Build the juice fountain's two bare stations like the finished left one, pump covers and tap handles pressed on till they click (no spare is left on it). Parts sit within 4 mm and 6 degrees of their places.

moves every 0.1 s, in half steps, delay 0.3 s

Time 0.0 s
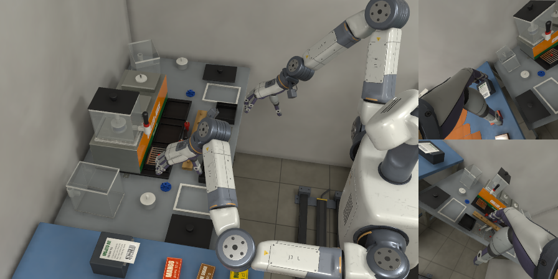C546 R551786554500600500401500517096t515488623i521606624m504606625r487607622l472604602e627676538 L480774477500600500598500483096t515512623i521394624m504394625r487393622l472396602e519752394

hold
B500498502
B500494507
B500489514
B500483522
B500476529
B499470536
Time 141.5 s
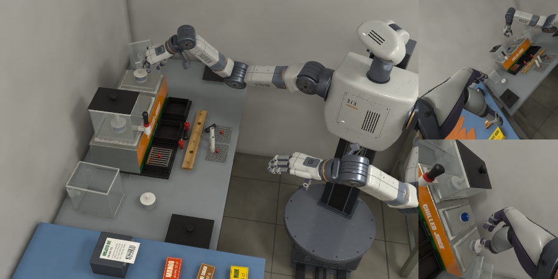C546 R447793623477589540406490468025t515527625i523567626m506567625r490540566l478539560e532810634 L562768466469593519580536452096t515512623i521394624m504394625r487393622l472396602e656782456

R494518399481520498500
R490524390477522498500
R488524386475524499500
R488524386477522498500
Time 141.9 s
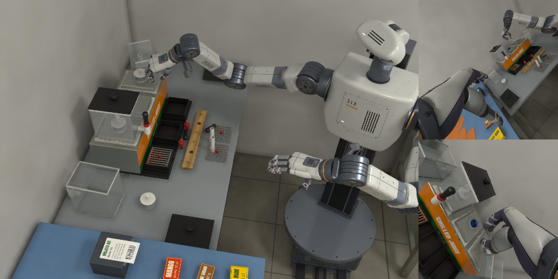C546 R450796608482593533403489478025t515527625i523567626m506567625r490540566l478539560e531810632 L562768466469593519580536452096t515512623i521394624m504394625r487393622l472396602e656782456

R489522397479520499500e475446485
R491520407479518499500e477428493
R492518418482516500500
R493516430484516499500e482454480
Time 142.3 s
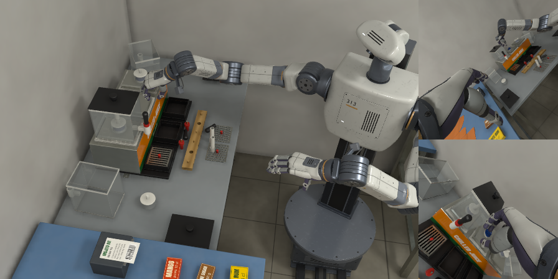C546 R448800585488597522401488495025t515527625i523567626m506567625r490540566l478539560e526803628 L562768466469593519580536452096t515512623i521394624m504394625r487393622l472396602e656782456

R492516437484514499500e481512451
R492516435484512499500e481544432
R491522420484514499500e482556411
R491524402482520500500e484550397
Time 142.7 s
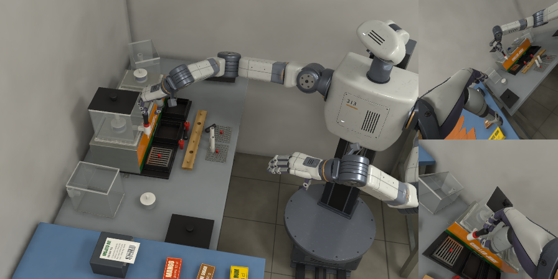C546 R447804570490599512401489508025t515527625i523567626m506567625r490540566l478539560e521790626 L562768466469593519580536452096t515512623i521394624m504394625r487393622l472396602e656782456

R493530391479522499500
R492536393479522499500
R491548402480520500500
R492558413482518500500
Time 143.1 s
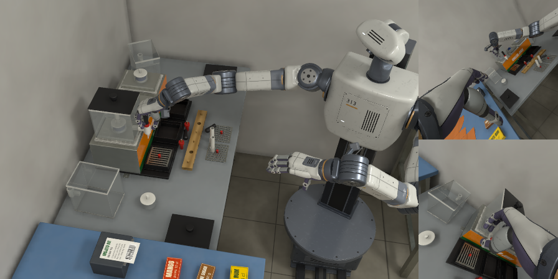C546 R445808552492600501403492521025t515527625i523567626m506567625r490540566l478539560e518799610 L562768466469593519580536452096t515512623i521394624m504394625r487393622l472396602e656782456

R494568426485514501500
R494576436487512500500
R496584449489510501500
R497584461491508500500
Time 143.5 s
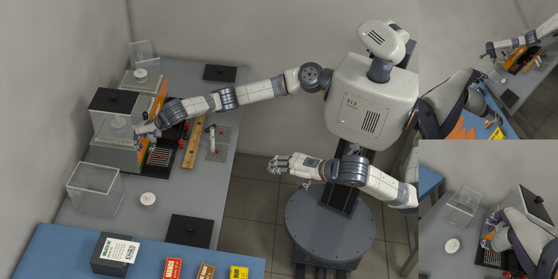C546 R443818533492599489406496534025t515527625i523567626m506567625r490540566l478539560e518806591 L562768466469593519580536452096t515512623i521394624m504394625r487393622l472396602e657782456

R498584472494506501500
R498584481496504500500
R498586487
R499584494498502501500
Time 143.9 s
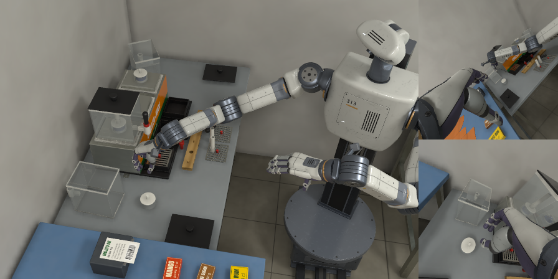C546 R443834523491598482409499541025t515527625i523567626m506567625r490540566l478539560e521812583 L562768466469593519580536452096t515512623i521394624m504394625r487393622l472396602e657782456

R499578498
R500570500
R500550500
R500526500
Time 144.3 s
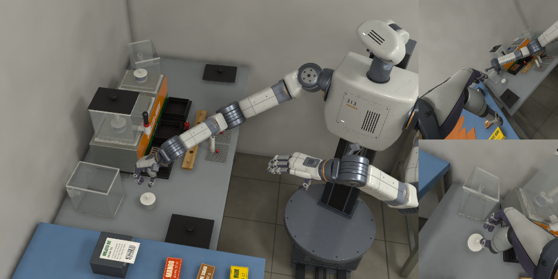C546 R442851521491598481409500542025t515527625i523567626m506567625r490540566l478539560e524818581 L562768466469593519580536452096t515512623i521394624m504394625r487393622l472396602e657782456

R500506500
R500502500
hold
hold
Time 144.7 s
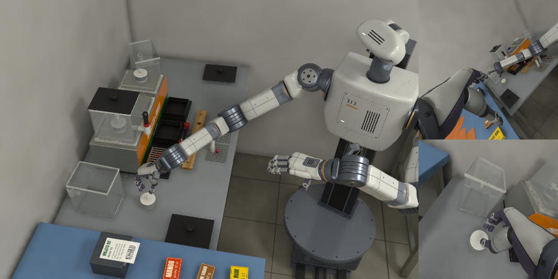C546 R442859521491598481409500542025t515527625i523567626m506567625r490540566l478539560e526822581 L562768466469593519580536452096t515512623i521394624m504394625r487393622l472396602e657782456

hold
R502520499
R504542498502500499500
R504558498
R501552497
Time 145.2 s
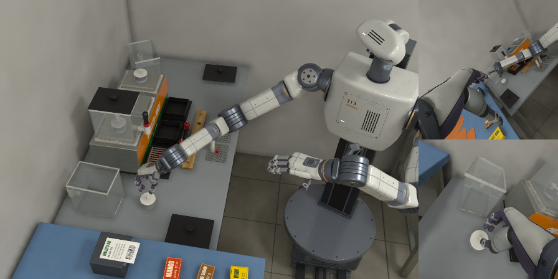C546 R442859520491598481409500542025t515527625i523567626m506567625r490540566l478539560e526822581 L562768466469593519580536452096t515512623i521394624m504394625r487393622l472396602e657782456

R500536500
R500518500
Rm500501501
R500508500499500498500
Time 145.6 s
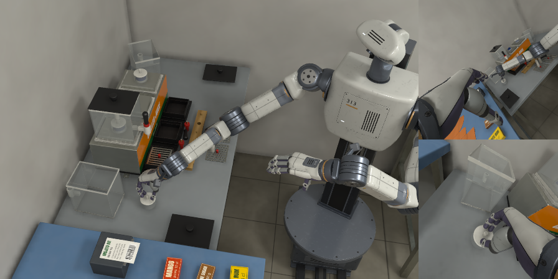C546 R443870520491598482409500542025t515527625i523567626m506567625r490540566l478539560e528824580 L562768466469593519580536452096t515512623i521394624m504394625r487393622l472396602e657782456

Rt500499500
Rm500502502
hold
Rm500503502
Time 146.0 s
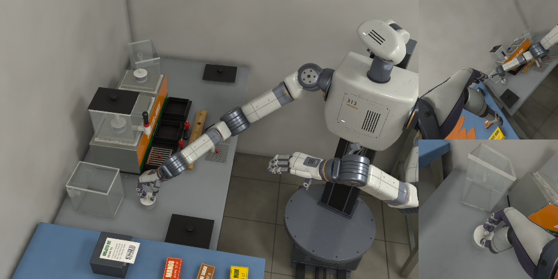C546 R443870520491598481409499542024t515527625i523567626m506566624r490540566l478539560e528824579 L562768466469593519580536452096t515512623i521394624m504394625r487393622l472396602e657782456

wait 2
Rt500507500i500494500m500497501
hold
Ri500494500m500496501
R502510499t500506499i500493499m500496500
Rt500505499i500494499m500495500
Rt500501500i500494500
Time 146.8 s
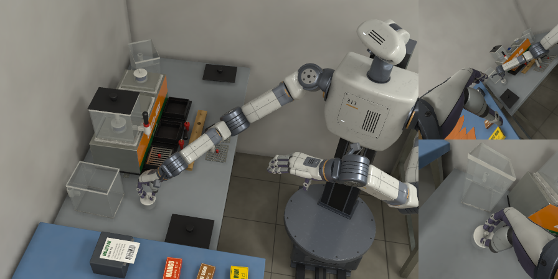C546 R442870520490598481409499542018t515531625i523563626m506564625r490540566l478539560e528824579 L562768466469593519580536452096t515512623i521394624m504394625r487393622l472396602e657782456

Ri500496500m500496500
Ri500501500m500497501
Rm500497501
hold
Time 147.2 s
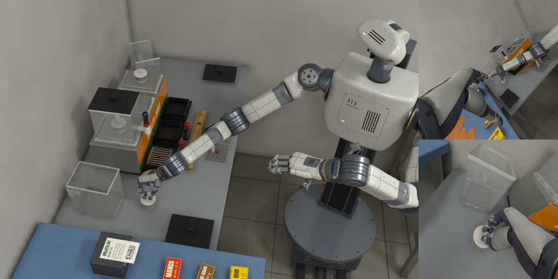C546 R443870520491598481409499542008t515534625i524556625m506559624r490540566l478539560e528824579 L562768466469593519580536452096t515512623i521394624m504394625r487393622l472396602e657782456

Rm500496501
hold
Rm500495500
Rm500494500
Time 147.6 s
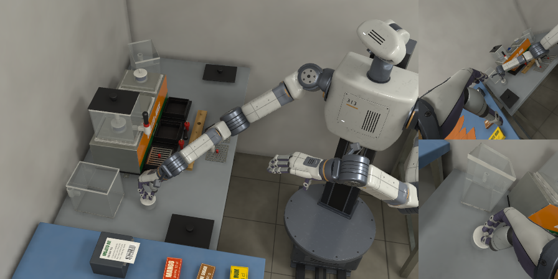C546 R442870520491598481409499542009t515533625i524557625m507557625r490540566l478539560e528824579 L562768466469593519580536452096t515512623i521394624m504394625r487393622l472396602e657782456

Rt500507498i500498499m499499499
Rt500513497i499496499m499499499r500500498l501500498
Rt501517495i499494498m499497498r500500497
Rl501501497
R501500502r500500497
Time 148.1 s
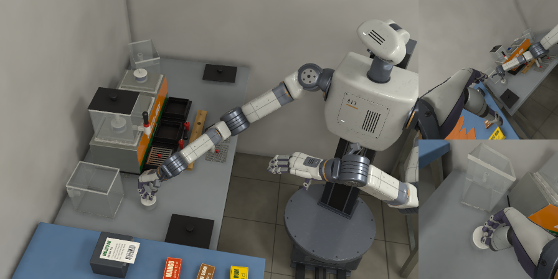C546 R442870520491598481409499542007t515532625i524557625m507553625r490540566l478539560e528824579 L562768466469593519580536452096t515512623i521394624m504394625r487393622l472396602e657782456

R501486502r500500497l501500498
R500474500m500494497l500500498
R500466500t501510497m500494497r500500497l500500498
R500470500t500507498i499496499m500495498l500500498
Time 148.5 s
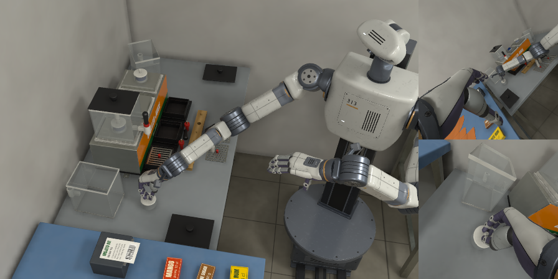C546 R443870520491598481409500542004t515535625i523555625m506554625r490540563l479540557e528824579 L562768466469593519580536452096t515512623i521394624m504394625r487393622l472396602e657782456

Rr500501497l500501498
Rl500501498
Rr500501498l500501498
hold
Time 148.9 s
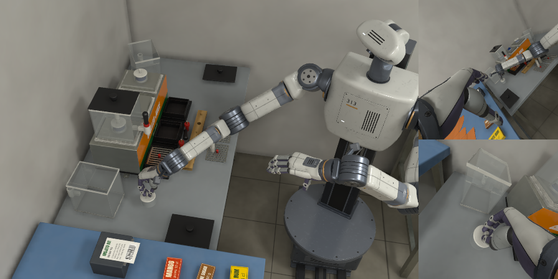C546 R443864520491598481409500542004t515536624i524556625m506555625r490540559l479540554e527823580 L562768466469593519580536452096t515512623i521394624m504394625r487393622l472396602e657782456

R502498504
R507486519i499496498r499501499l500501499
R513472541
R520454566503500501500
